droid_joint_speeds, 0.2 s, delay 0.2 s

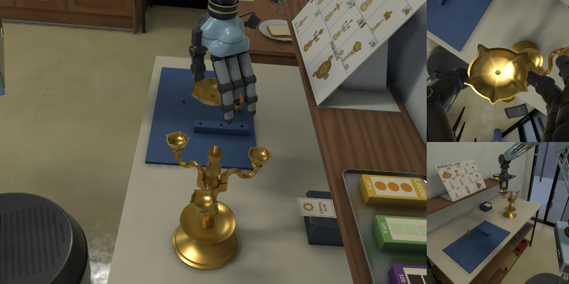R joints 35 28 1 92 0 61 40, 625 -392 354, -1 1 -100, 26 -97 -2, 88, tips 0 -57 176, 30 95 176, 0 54 178, -30 95 176. Torso joints 564. Camera 301 -1159 906, 31 70 -65, 94 -34 8

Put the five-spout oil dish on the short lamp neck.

[0.21, 0.21, -0.13, -0.38, 0.09, 0.19, -0.04, 0.52, 0.000, 0.000, 0.000, 0.000, 0.000, 0.000, 0.000, 0.000, 0.000, 0.000, 0.000, 0.000, 0.000]
